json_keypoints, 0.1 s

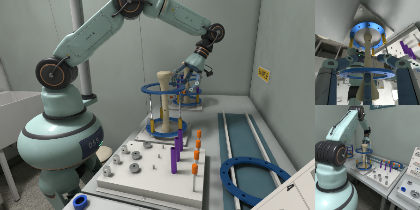R 441 181 172, -47 -33 -82, 16 -95 29, 53, tips 0 -35 146, 30 17 146, -30 17 146. Base. Camera 560 -535 349, -29 90 -33, 96 29 -6
{"arm": {"points": [497.8, 220.5, 270.0, 435.6, 216.2, 161.0, 447.1, 146.7, 182.0], "thumb": [0.0, -35.1, 146.3], "index": [29.9, 17.1, 146.4], "middle": [-30.0, 17.4, 146.2]}, "base": [0.0, 0.0, 0.000]}

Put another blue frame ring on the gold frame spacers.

{"arm": {"points": [499.5, 215.6, 271.0, 438.1, 207.0, 164.0, 445.5, 150.1, 181.0], "thumb": [0.0, -24.2, 146.3], "index": [19.9, 11.1, 146.4], "middle": [-21.0, 11.4, 146.2]}, "base": [0.1, 0.2, 0.000]}
